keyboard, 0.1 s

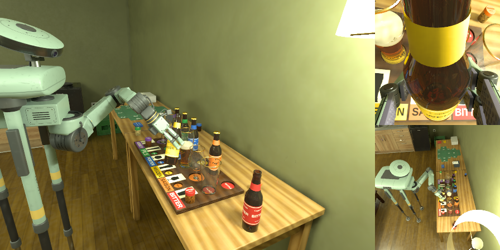R -44 399 906, 63 77 12, 46 -24 -86, 58. Base. Camera 602, 1 33 95, 100 -2 0

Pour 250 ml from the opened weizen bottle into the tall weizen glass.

> w1 i4 l1 x10
